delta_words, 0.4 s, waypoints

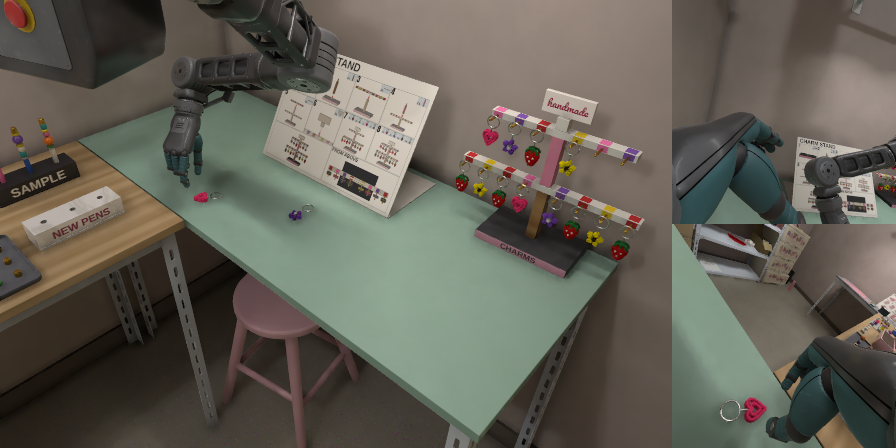R -328 660 1035, 0 100 0, -26 0 -96, 24, tips 15 20 124, 15 74 126, 6 44 74, -10 41 66. L -542 396 1118, 83 52 -21, -45 38 -81, 96, tips 15 12 123, 21 -106 124, 4 -106 125, -13 -107 122. Base. Camera 724, 0 61 79, 100 0 0

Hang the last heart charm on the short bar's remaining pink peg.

R right 14 down 49 near 4 ccw 2 close 1t500500500m500500500r500500499 L right 0 B500500500
